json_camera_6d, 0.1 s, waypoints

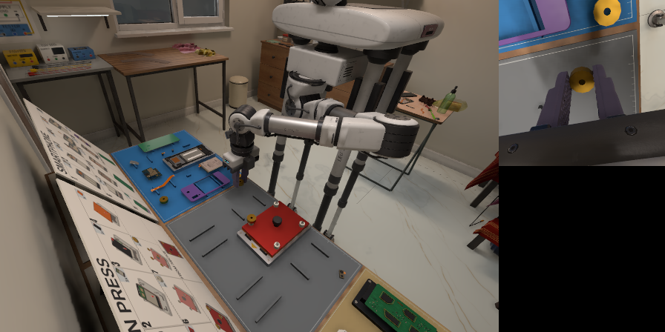R -31 49 772, -7 79 61, 73 -38 57, 24. Base. Camera 556, 7 -79 -61
{"arm": {"position": [-0.031, 0.049, 0.772], "rotation": [-0.682, -0.484, 0.548, 0.728, -0.382, 0.569], "gripper": 0.024}, "base": [0.000, 0.000, 0.000]}

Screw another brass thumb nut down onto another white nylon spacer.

{"arm": {"position": [-0.019, 0.031, 0.747], "rotation": [-0.797, -0.411, 0.442, 0.600, -0.459, 0.656], "gripper": 0.019}, "base": [0.000, -0.001, 0.000]}
